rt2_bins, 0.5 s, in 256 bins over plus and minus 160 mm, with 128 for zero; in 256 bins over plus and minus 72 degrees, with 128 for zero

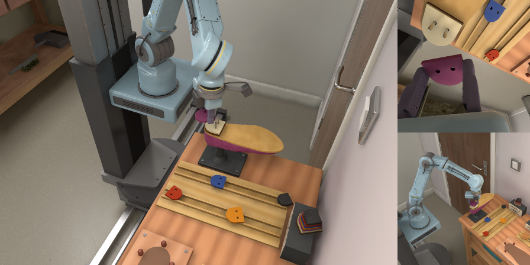R 404 -321 1027, 0 1 -100, 69 -73 -1, 48. Base. Camera 630 -936 1635, -27 65 -71, 92 39 1

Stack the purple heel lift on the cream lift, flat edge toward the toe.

0 122 138 119 128 128 62 120 128 128 128
